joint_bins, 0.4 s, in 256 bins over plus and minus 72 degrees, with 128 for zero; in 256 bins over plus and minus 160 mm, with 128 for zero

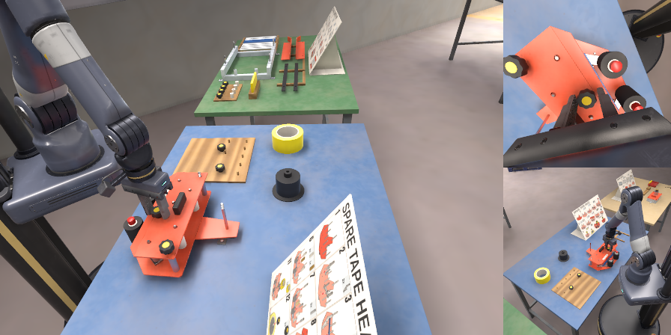R joints 67 37 111 0 32 79, 198 -322 108, 0 0 -100, -57 82 0, 39. Torso joints 576. Base. Camera 159 -918 625, 38 70 -61, 84 -53 -9

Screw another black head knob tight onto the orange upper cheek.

128 128 128 128 128 43 90 128 128 128 128
